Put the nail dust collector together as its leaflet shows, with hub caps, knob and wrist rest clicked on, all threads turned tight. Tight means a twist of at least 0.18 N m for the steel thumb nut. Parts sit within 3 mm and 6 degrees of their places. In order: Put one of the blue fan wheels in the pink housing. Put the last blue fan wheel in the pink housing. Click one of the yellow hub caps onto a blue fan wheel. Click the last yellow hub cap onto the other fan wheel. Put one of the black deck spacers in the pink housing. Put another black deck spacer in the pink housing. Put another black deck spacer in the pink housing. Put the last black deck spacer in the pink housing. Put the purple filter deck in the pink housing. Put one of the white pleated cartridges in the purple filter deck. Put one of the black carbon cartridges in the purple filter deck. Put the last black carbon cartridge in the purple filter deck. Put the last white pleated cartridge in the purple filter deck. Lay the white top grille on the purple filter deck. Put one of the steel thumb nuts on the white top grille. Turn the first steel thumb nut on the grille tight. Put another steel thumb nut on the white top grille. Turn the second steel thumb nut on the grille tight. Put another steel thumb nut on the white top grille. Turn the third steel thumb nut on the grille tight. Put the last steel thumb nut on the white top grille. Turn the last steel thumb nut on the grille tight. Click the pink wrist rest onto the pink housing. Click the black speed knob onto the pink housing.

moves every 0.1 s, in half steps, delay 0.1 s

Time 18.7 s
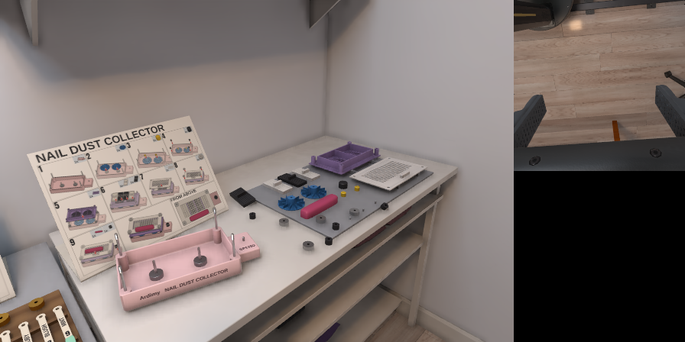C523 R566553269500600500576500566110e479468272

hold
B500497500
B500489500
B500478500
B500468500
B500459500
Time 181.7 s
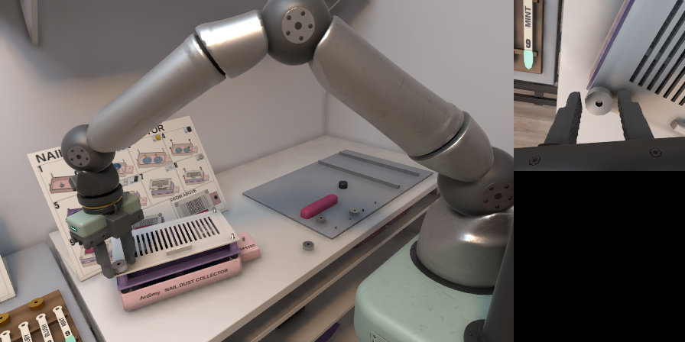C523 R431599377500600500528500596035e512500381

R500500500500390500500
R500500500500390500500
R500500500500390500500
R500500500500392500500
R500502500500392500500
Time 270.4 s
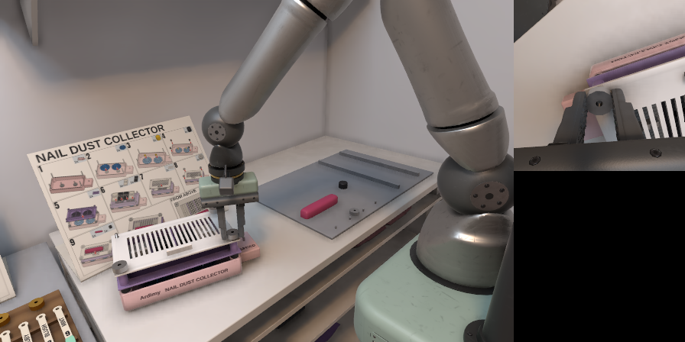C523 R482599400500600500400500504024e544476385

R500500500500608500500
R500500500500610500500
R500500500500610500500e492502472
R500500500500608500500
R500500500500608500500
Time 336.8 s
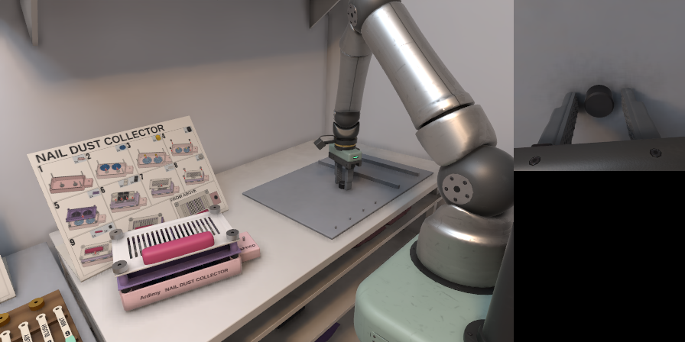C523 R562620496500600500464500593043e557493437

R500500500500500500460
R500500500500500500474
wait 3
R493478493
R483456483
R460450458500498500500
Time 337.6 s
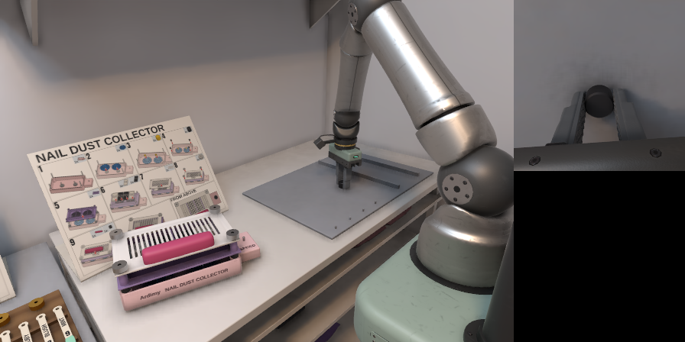C523 R561616495500600500464500593027e557490433

R438454435
R422462419500498500500e478462425
R417472413500496500500e476468426
R413476412e480472430
R416476412499498501500e486476433
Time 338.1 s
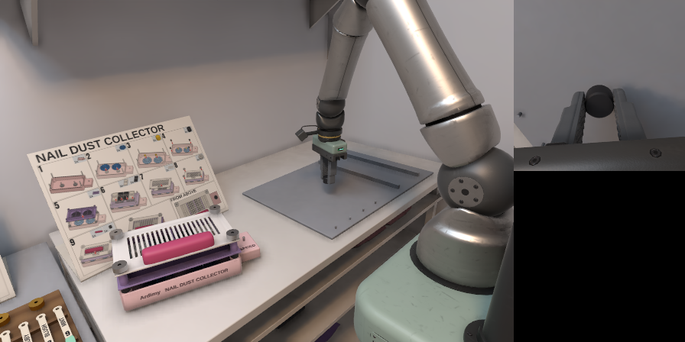C523 R542606476500600501462499593027e552480413

R416478412499496501500
R414478410
R414476410499498499500
R414476413499498499500
R414478413500496500500
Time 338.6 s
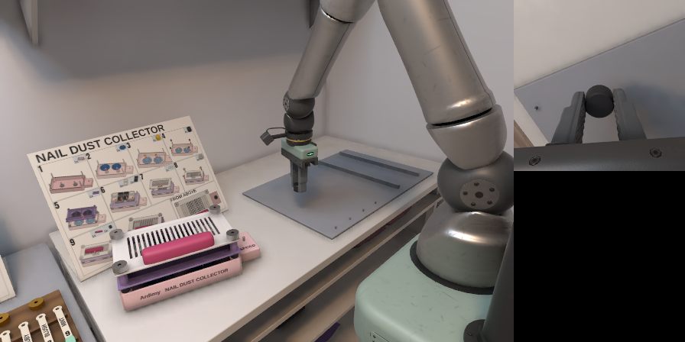C523 R518599451500600501460500592027e550475396

R416478412
R416476412499496501500
R417480413e484502460
R422498419
R434518431500498500500
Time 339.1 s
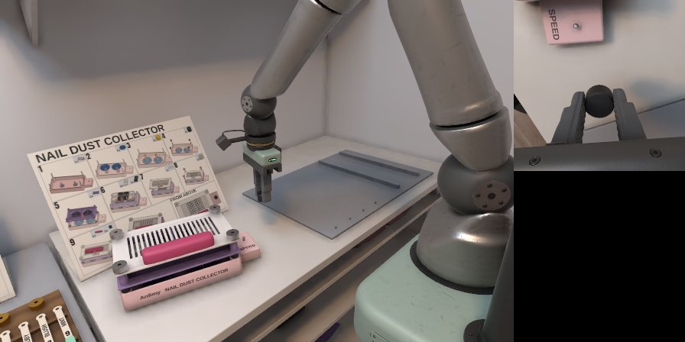C523 R494593428500600500457500590027e546475385

R458532460
R482538481
R494526494
hold
hold
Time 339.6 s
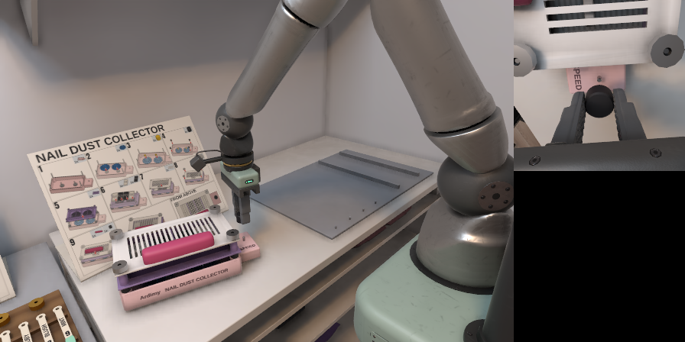C523 R486601420500600500457500590027e539478384

hold
R500518500
R500536500
R500544503
R501540501497500500500
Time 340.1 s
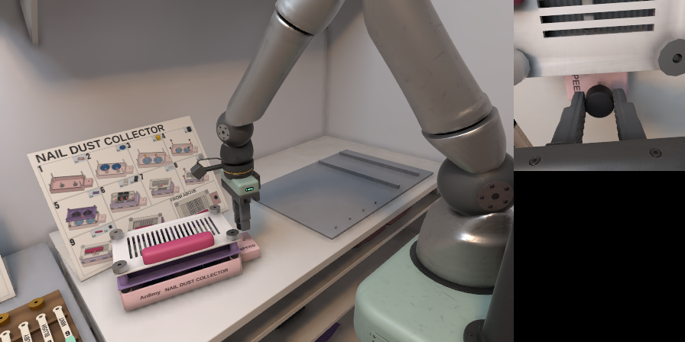C523 R486607420500600500456500590027e535481386

R500528500
R499516501
R500510500
R500510500
R500510500
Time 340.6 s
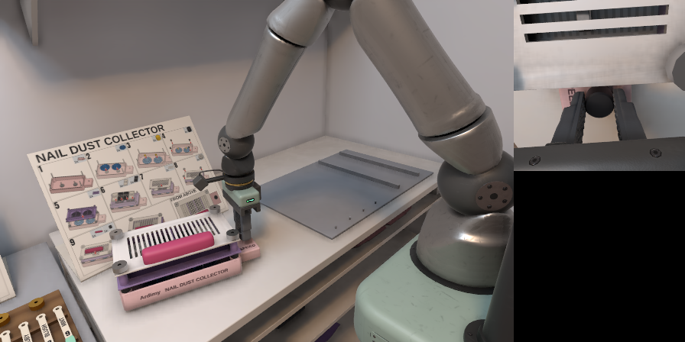C523 R486612420500600499456501590027e532483388

R500510500
hold
hold
hold
R500506500
R500514500
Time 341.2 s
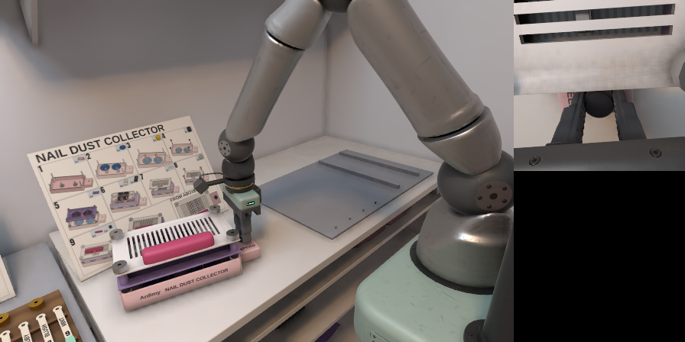C523 R486614420500600499456501590027e531484388

R500516500
R500522500
hold
hold
R500514500
R500508500
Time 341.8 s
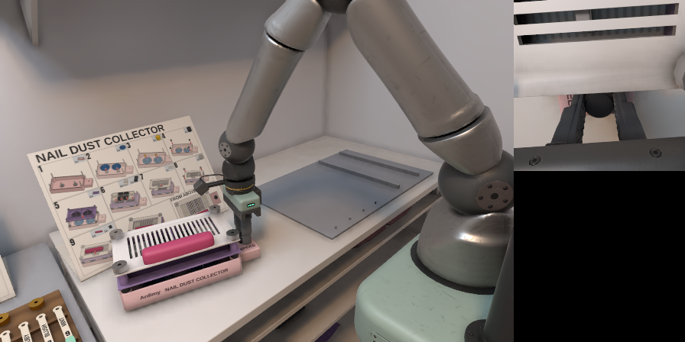C523 R486614420500600499456500590027e531484388

R500502500
R500496500
hold
hold
R500498500500500500511
hold
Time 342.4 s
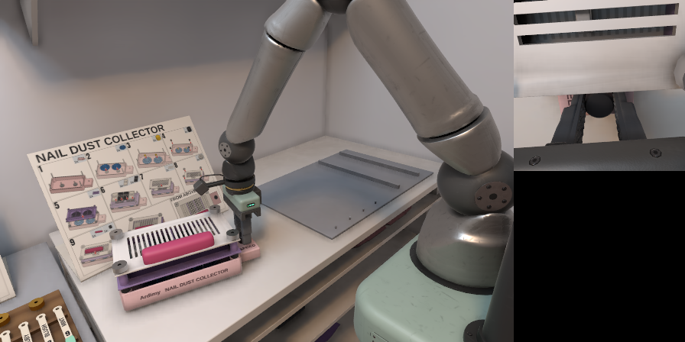C523 R486614420500600499456500590030e531484388

R500500500
hold
hold
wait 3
R500480500
R501452501e526480481
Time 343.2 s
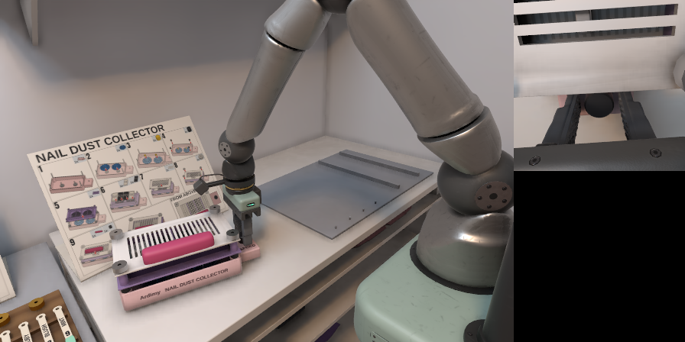C523 R486612420500600499456501590038e532483388

R503422503
R507404504500500500522
R526400525
R546408542
R562422556
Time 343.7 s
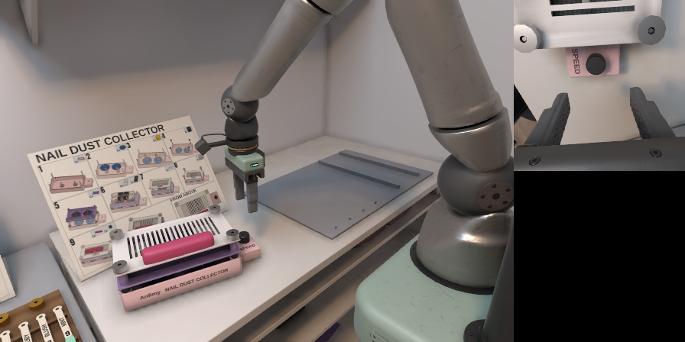C523 R492588425499600500456500590060e550473384

R574438565501500499500
R574464565
R565488559
R543512539
R519528517
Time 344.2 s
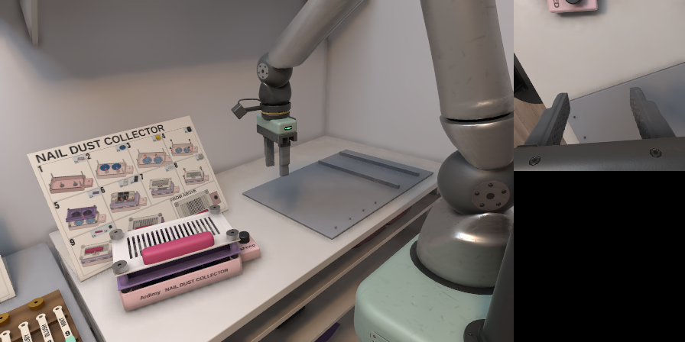C523 R509580440500600500456500590060e561469387

R504522504
hold
R500500500
hold
hold
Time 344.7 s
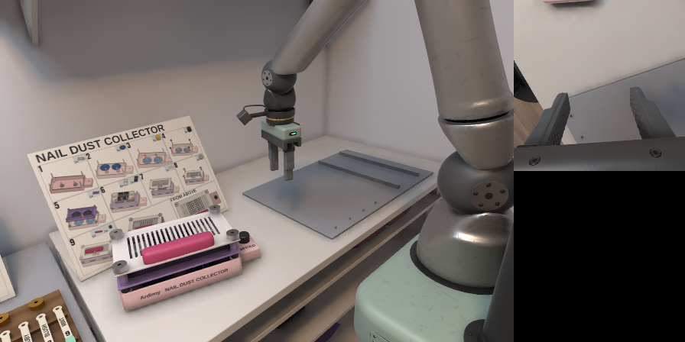C523 R510583441500600500456500590060e560470388

hold
hold
hold
hold
hold
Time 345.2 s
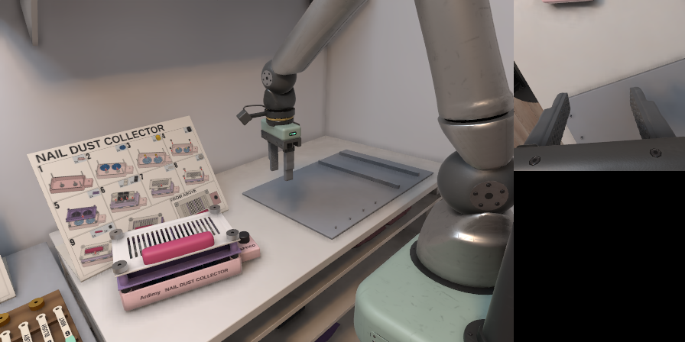C523 R510583441500600500456500590060e560470388

done
